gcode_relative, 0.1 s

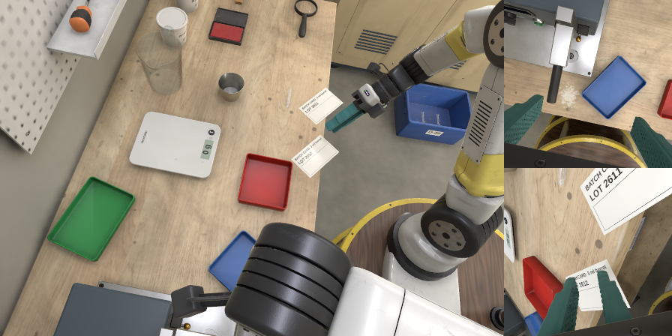R 339 -420 58, 59 40 -71, -59 -39 -71, 26. L 509 101 342, 0 0 -100, 0 -100 0, 110. Camera 557 133 863, -2 -42 -91, -98 -17 10

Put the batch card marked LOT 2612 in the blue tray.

T1 G91 G1 X-4.8 Y0.7 Z-0.5 A2.6 B-3.0 C0.6 S26.0
